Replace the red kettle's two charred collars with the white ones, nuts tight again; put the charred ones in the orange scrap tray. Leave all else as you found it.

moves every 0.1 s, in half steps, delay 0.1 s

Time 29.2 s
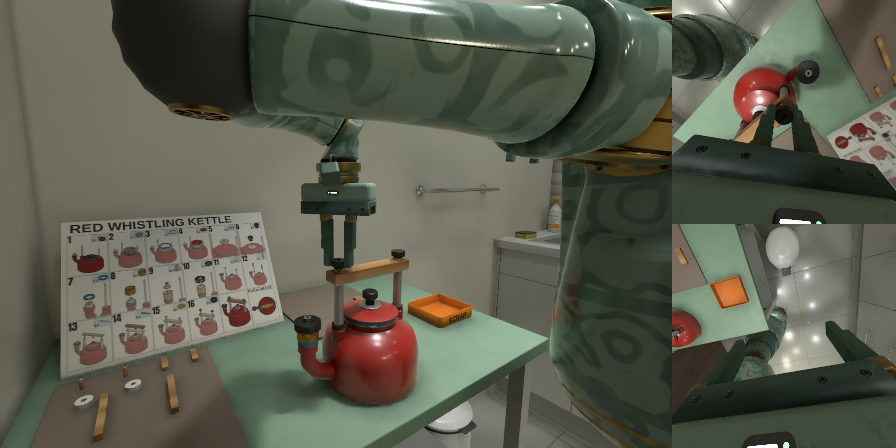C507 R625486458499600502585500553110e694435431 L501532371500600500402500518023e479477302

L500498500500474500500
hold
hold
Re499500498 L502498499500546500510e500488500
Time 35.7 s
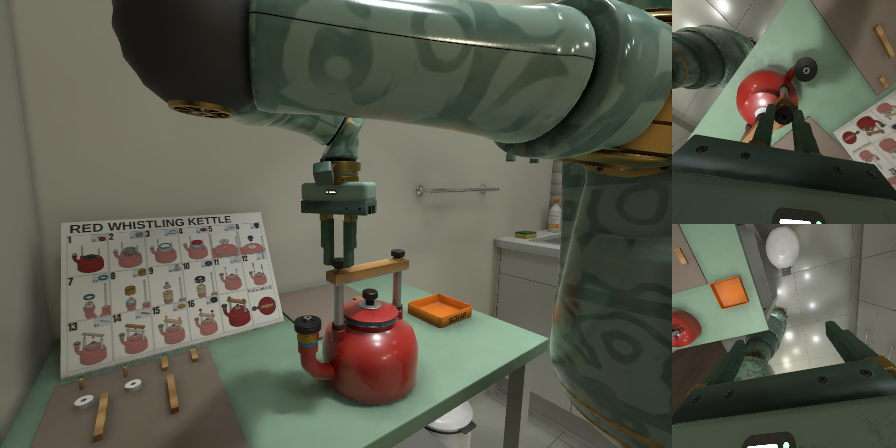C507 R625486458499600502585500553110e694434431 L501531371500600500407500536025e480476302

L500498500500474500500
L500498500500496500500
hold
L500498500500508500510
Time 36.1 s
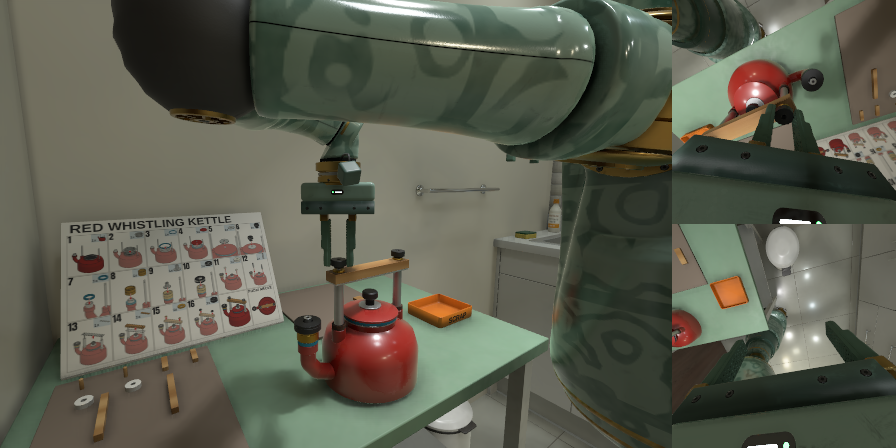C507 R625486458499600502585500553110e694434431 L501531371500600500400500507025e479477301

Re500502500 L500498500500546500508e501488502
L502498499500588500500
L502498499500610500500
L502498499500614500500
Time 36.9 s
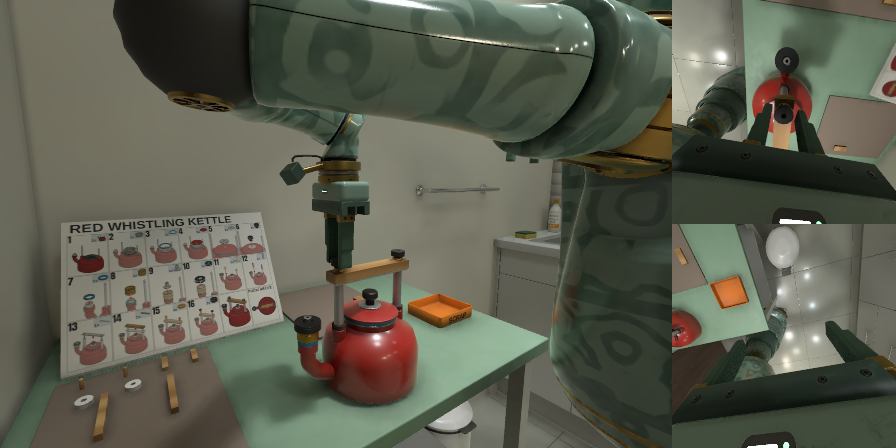C507 R625486458499600502585500553110e694435431 L501531371500600500476500597033e480474302

L502498499500614500500
L500500500500614500500
L500500500500614500500
L500500500500614500500
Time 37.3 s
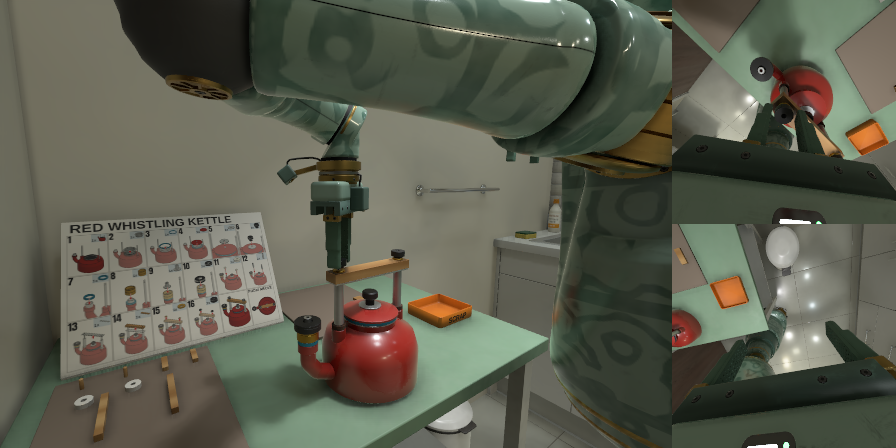C507 R625486458499600502585500553110e694435431 L501531371500600500556500583033e480472302

L501498497500614500500e502488499
L499498498501614497500
L500498500501614497500
L500500500500614500500
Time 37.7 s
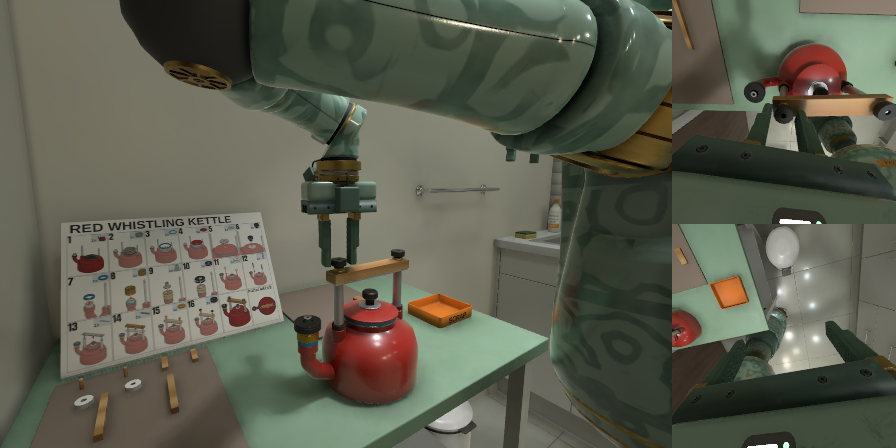C507 R625486458499600502585500553110e694435431 L501531371500600500597500525033e480471302

L500500500500614500500
L502500499502612499500e503490501
L502498499502614499500
L500498500500614500500
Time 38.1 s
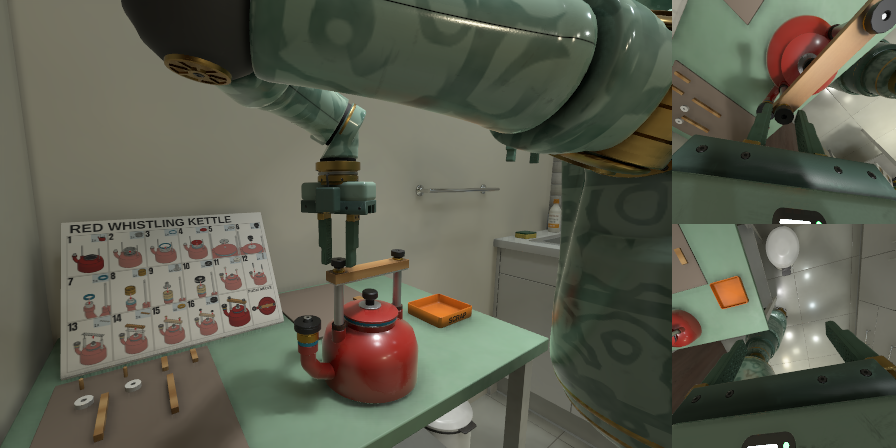C507 R625486458499600502585500553110e694434431 L501531371500600500578500437033e480469302

L499500498500614500500
L500500500500616500500
L502500499500614500500e502486499
L502498499499614498496
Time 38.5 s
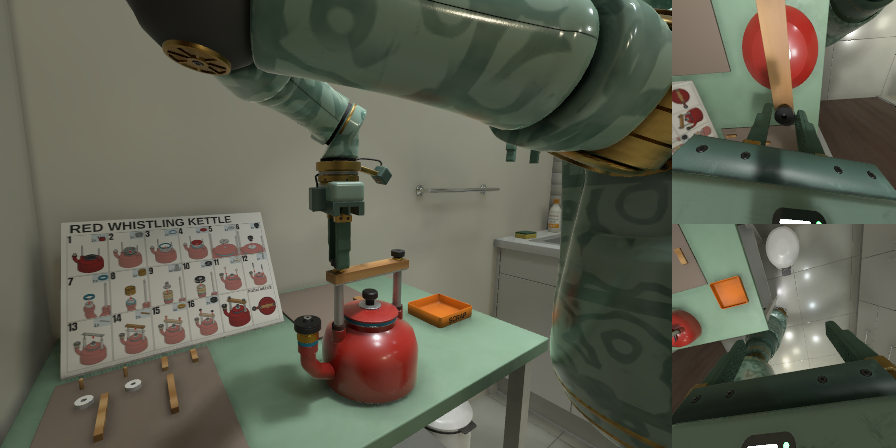C507 R625486458499600502585500553110e694435431 L501531371500600500506500400033e481467302

L500498500499614498500
L500500500502606499496
L499500498502568499500
L500500500500526500496
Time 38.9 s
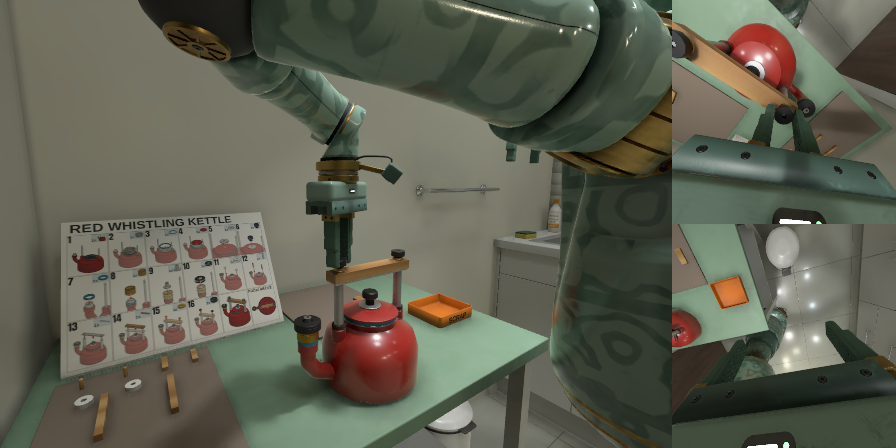C507 R625486458499600502585500553110e694435431 L501531371500600500434500425025e481466302

hold
L500500500500500500496
hold
L500500500500492500505
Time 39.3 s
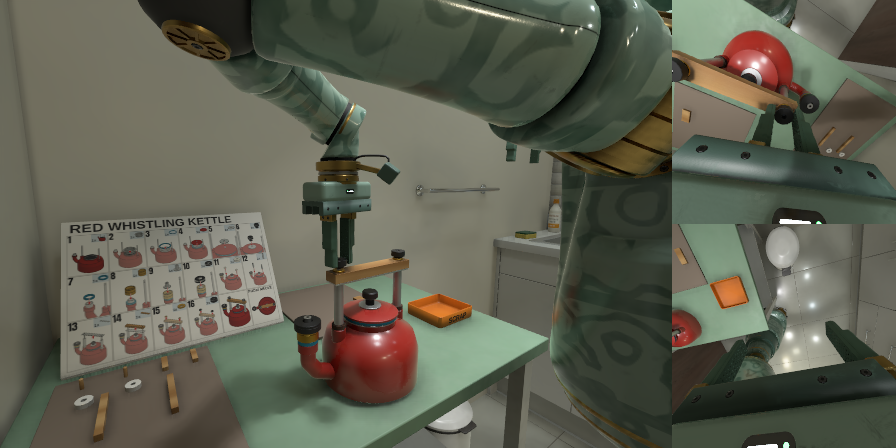C507 R625486458499600502585500553110e694435431 L501531371500600500430500428025e481466302

L500500500500454500500
L500500500500412500500
L500500500498390501500e498504501
L500500500498386501500
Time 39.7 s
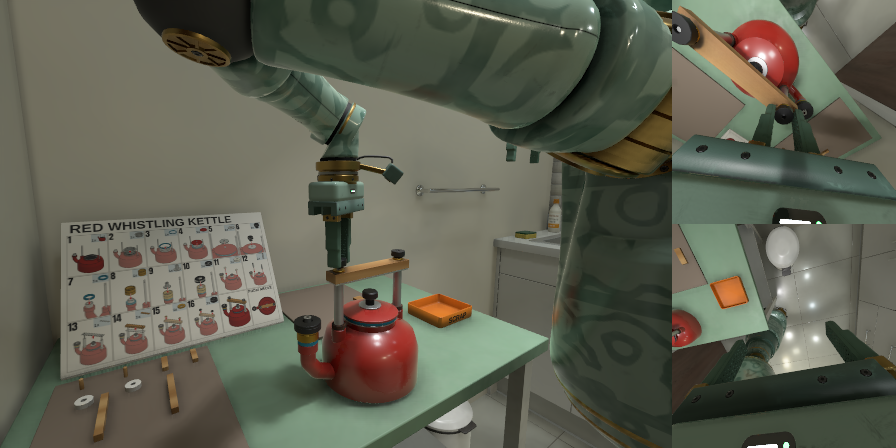C507 R625486458499600502585500553110e694435431 L501531371500600500476500403025e481467302

L500500500498386501500
L499498498501386502500
L499498498499384503500e500502500
L499498498498386501500
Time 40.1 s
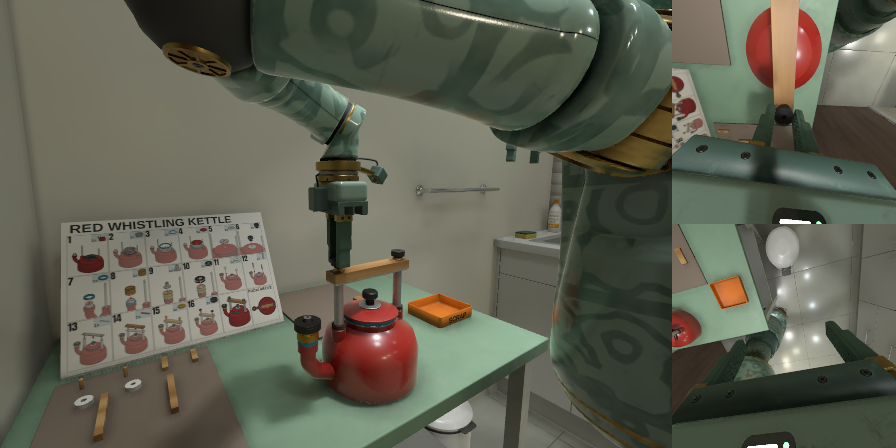C507 R625486458499600502585500553110e694435431 L501531371500600500556500417025e480469302

L502498499500386500500
L502498499500386500500
L502498499498386501500
L501498497498384501500e499500498
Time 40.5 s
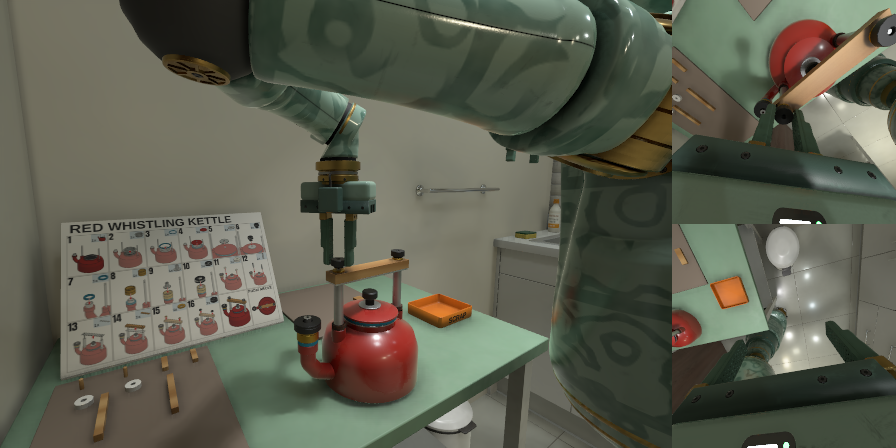C507 R625486458499600502585500553110e694435431 L501531371500600500599500485025e480471302

L501498497500384500500
L501498497500386500500
L502498499498388501500
L502498499498386501500
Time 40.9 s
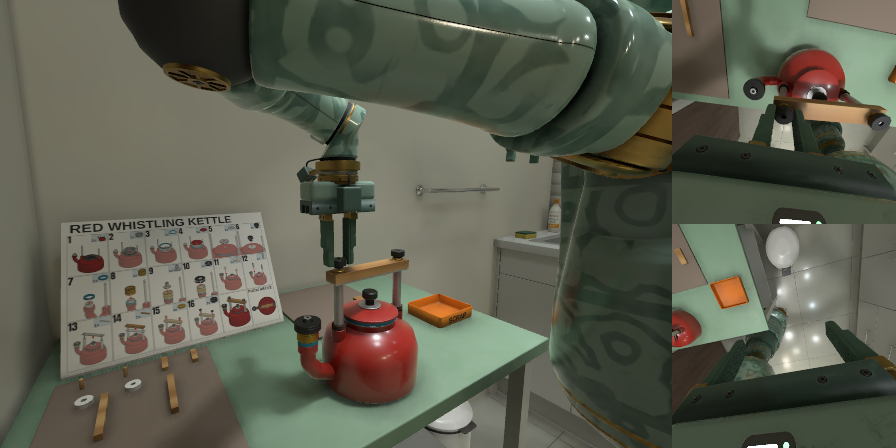C507 R625486458499600502585500553110e694435431 L501531371500600500577500564025e480472302

L502498499500386500500
L502498499500386500500
L502498499498386501500e499504503
L502498499498386501500
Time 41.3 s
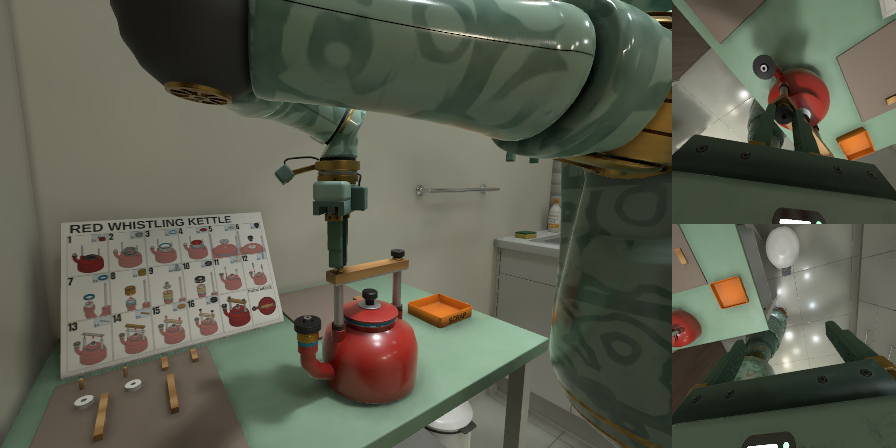C507 R625486458499600502585500553110e694435431 L501531371500600500505500600025e480474301

L502498499498386501500
L502498499500386500500
L500500500500386500500e498504501
L500500500500386500500
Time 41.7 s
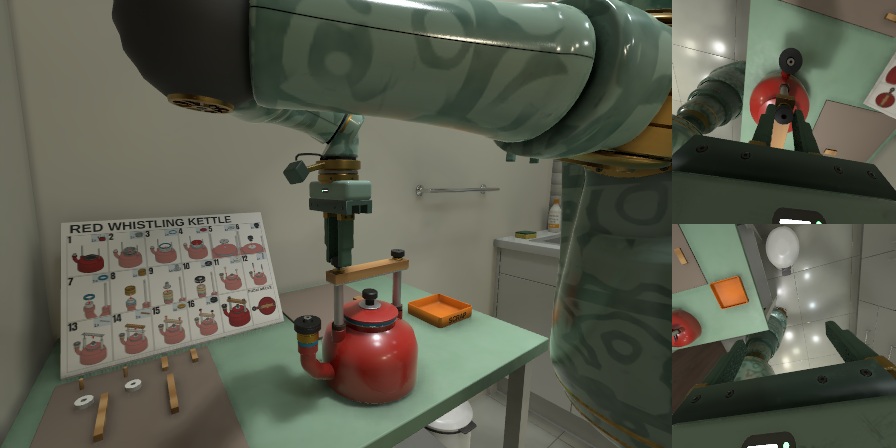C507 R625486458499600502585500553110e694435431 L501531371500600500430500571025e480475301

L500498500498386501500
L502498499500392500500
L502494499500432500500
L500492500500474500500
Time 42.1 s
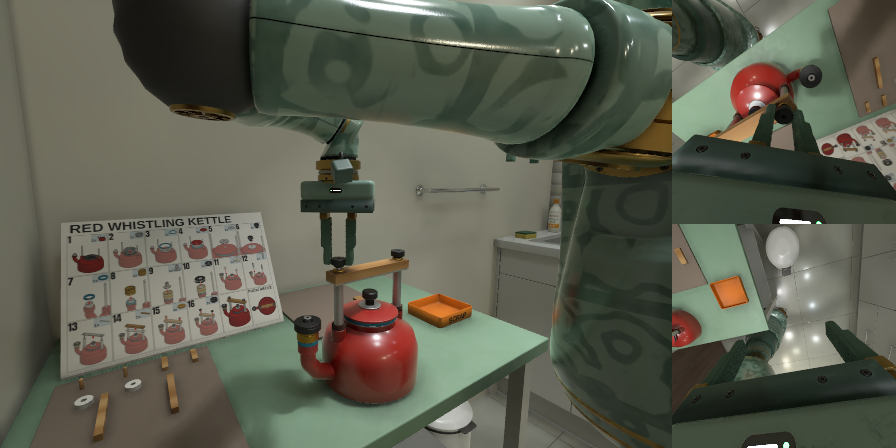C507 R625486458499600502585500553110e694435431 L501530371500600500400500509025e479476302

L500494500
hold
hold
L500484500
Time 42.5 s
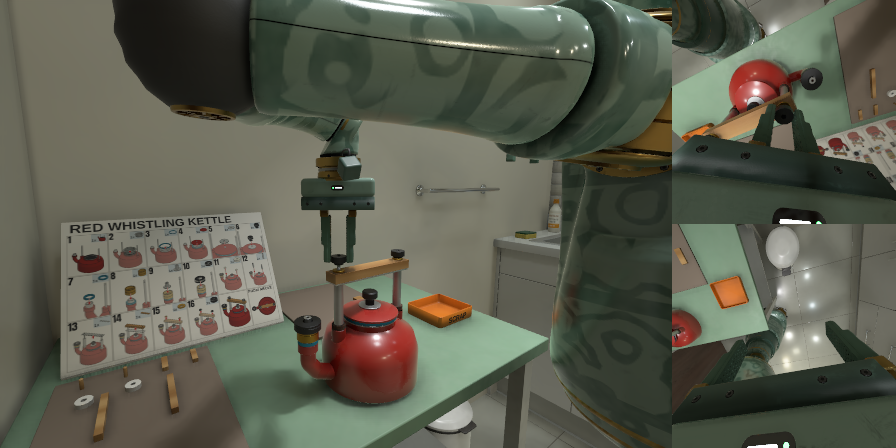C507 R625486458499600502585500553110e694435431 L501530371500600500400500507025e479476302

L498468501500504500500
Re500502500 L479458507500526500500e503478501
L452462513500552500500e503476501
L431490520500580500500
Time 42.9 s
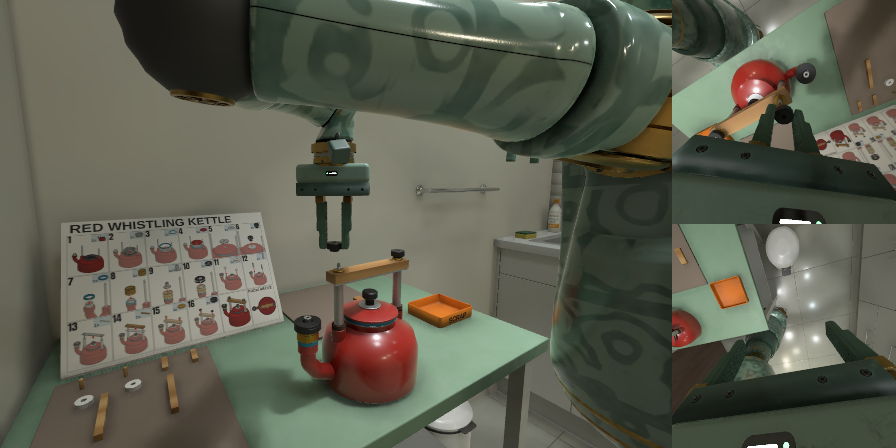C507 R625486458499600502585500553110e694435431 L496522373500600500403500525025e480473302

L419520524500600500500
L423548523503610501500
L433568520503612501500
L442584517503612501500
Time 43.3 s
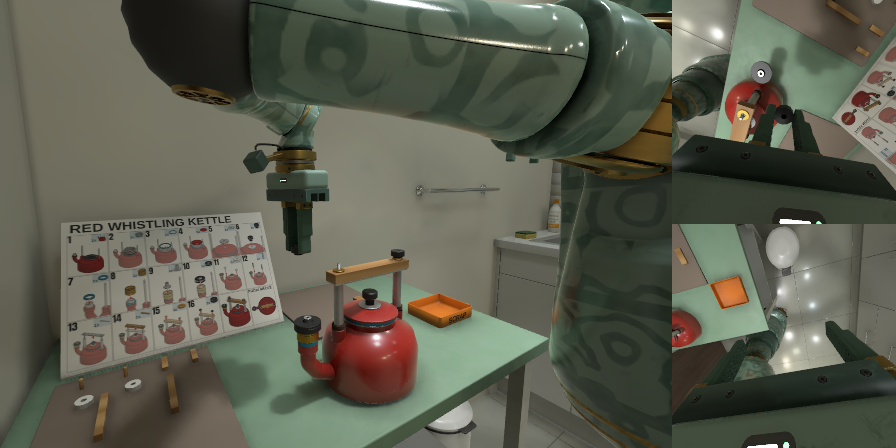C507 R625486458499600502585500553110e694435431 L480531377501600500447501585025e479474305

L448592515503612501500e496516520
L452594513503610501500
L452594513503610501500
L452596515503612501500
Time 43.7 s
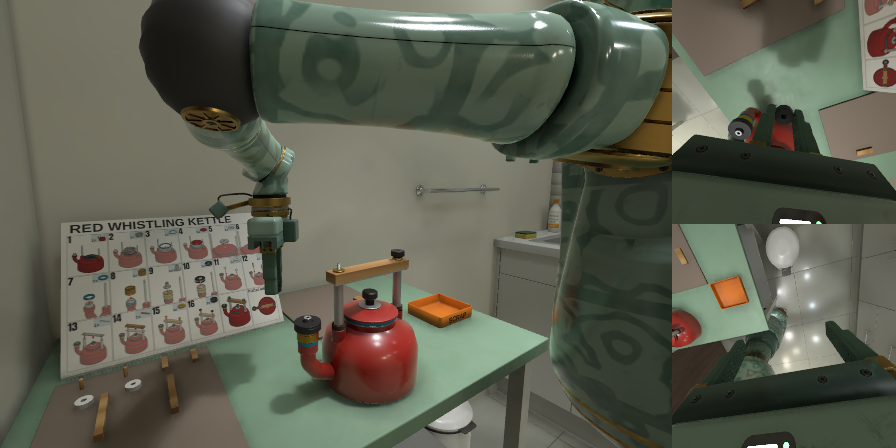C507 R625486458499600502585500553110e694435431 L470550380501600499525501597025e478478311

L452596513503612501500
L454598513503606501500
L458600512504596501500
L473592509503562501500
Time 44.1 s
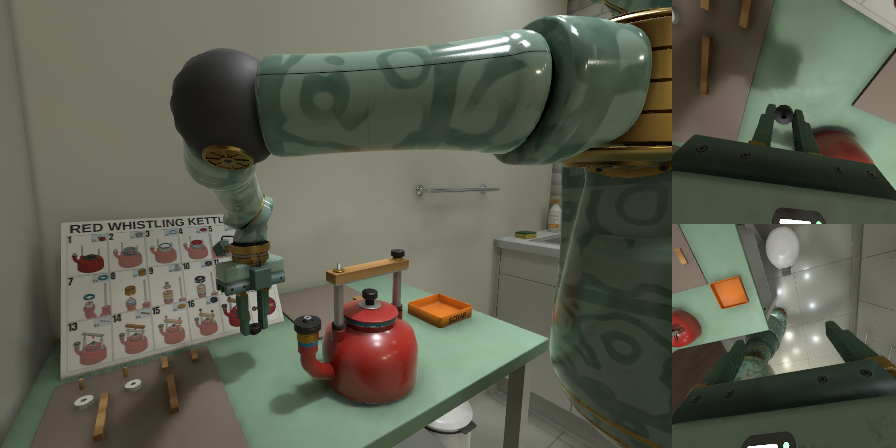C507 R625486458499600502585500553110e694435431 L460571383501600499585500553025e478486320

L490580503503528501500
L499556498
L501534497
L502514499
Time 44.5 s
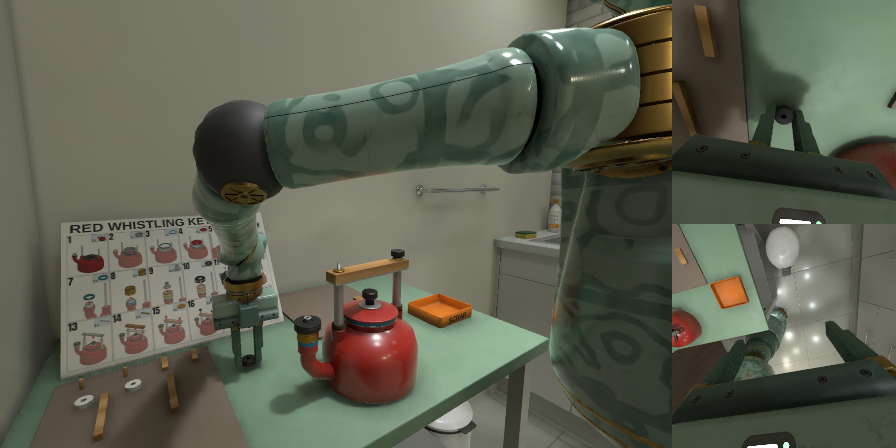C507 R625486458499600502585500553110e694435431 L458583384500600500591500542025e479492324

hold
hold
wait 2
L500502500
hold
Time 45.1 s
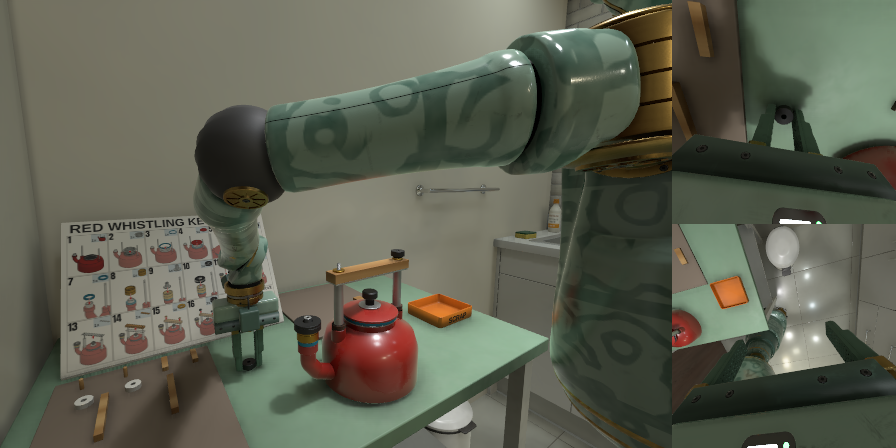C507 R625486458499600502585500553110e694435431 L459584384500600500591500542025e479492324

L500498500
hold
hold
hold
hold
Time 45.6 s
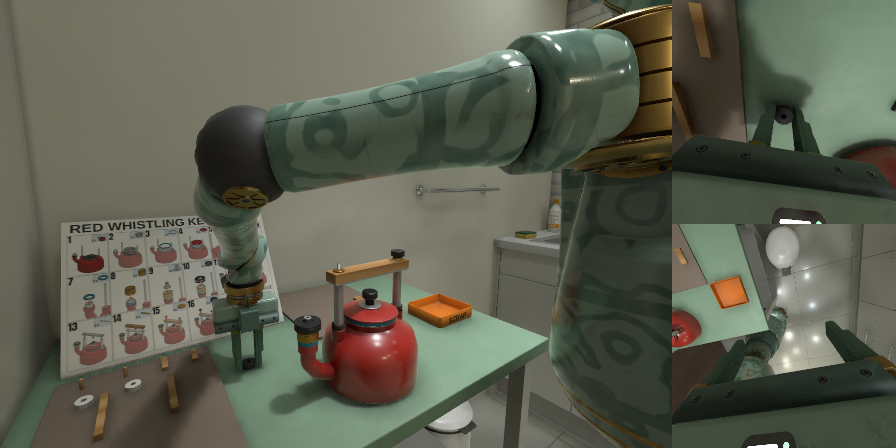C507 R625486458499600502585500553110e694435431 L459583384500600500591500542025e479492324

hold
L500500500500502500511
hold
hold
hold
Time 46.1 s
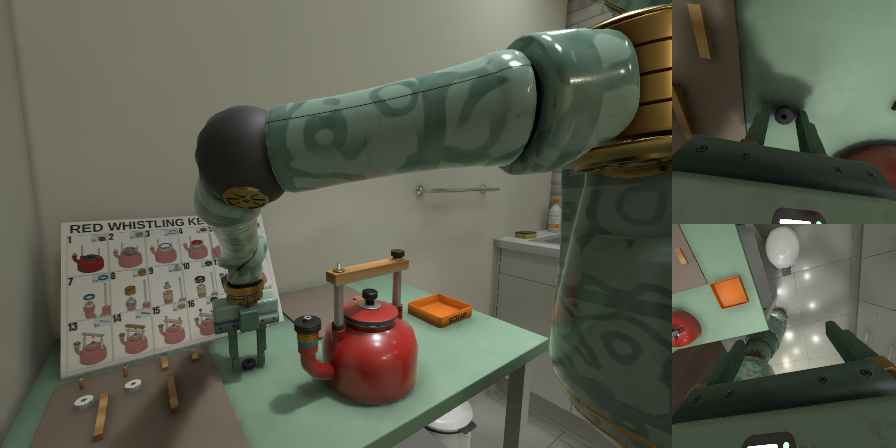C507 R625486458499600502585500553110e694435431 L459584384500600500591500541036e480492324

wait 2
L502480499
L504456499500504500500
L510426499500522500500
L521406501500548500503
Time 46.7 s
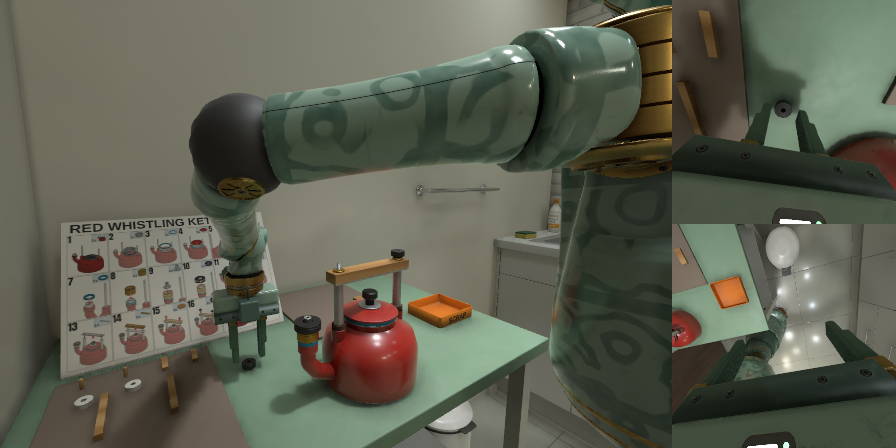C507 R625486458499600502585500553110e694435431 L459575384500600500594500535036e479488321

L537400503500578500500
L547402504500602500500
L554404504500614500500
L553406502497616499500
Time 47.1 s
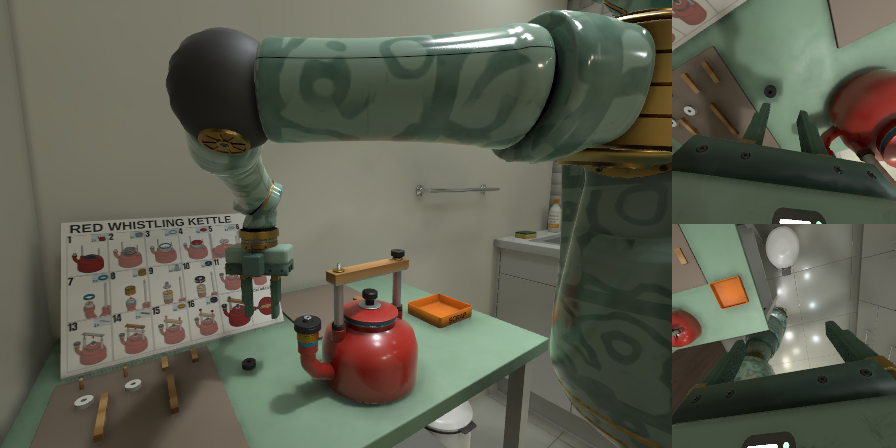C507 R625486458499600502585500553110e694435431 L468554385499600501595501470039e478478316

Re500500500 L553404502497618499500e504448492
L554406504499616498500e506450494
L556410505499614498500e508452498
L560416504499616498500e509454501
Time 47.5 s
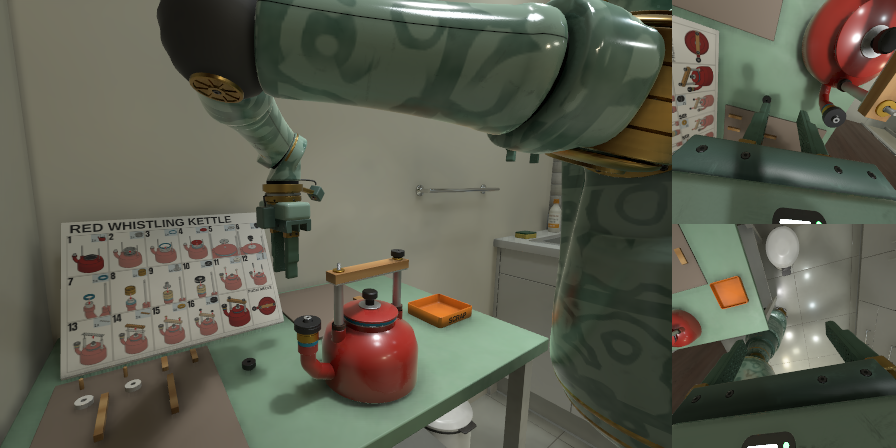C507 R625486458499600502585500553110e694435431 L479535386500600501541501409039e479468314

L569432505499616498500
L580450508500616500500
L594470510498616501500
L602484509498614501500
